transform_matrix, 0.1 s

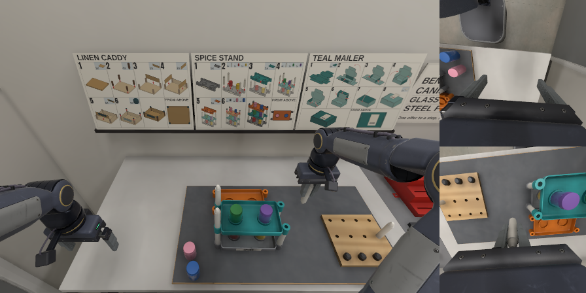R 467 -290 228, 1 0 -100, 0 100 0, 18. L 298 348 217, 0 0 -100, 0 100 0, 110. Base. Head 0 41. Camera 56 0 788, 75 0 -66, 0 -100 0
right matrix: -1.000 0.002 0.006 0.467 0.002 1.000 -0.001 -0.290 -0.006 -0.001 -1.000 0.228; gripper: 0.018
left matrix: -1.000 0.000 -0.002 0.298 0.000 1.000 0.001 0.348 0.002 0.001 -1.000 0.217; gripper: 0.110
base: 0.000 0.000 0.000
head: 0.001 0.716

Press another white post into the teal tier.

right matrix: -1.000 0.001 0.005 0.465 0.001 1.000 0.002 -0.242 -0.005 0.002 -1.000 0.236; gripper: 0.000
left matrix: -1.000 0.000 -0.002 0.298 0.000 1.000 0.000 0.348 0.002 0.000 -1.000 0.217
head: -0.002 0.717
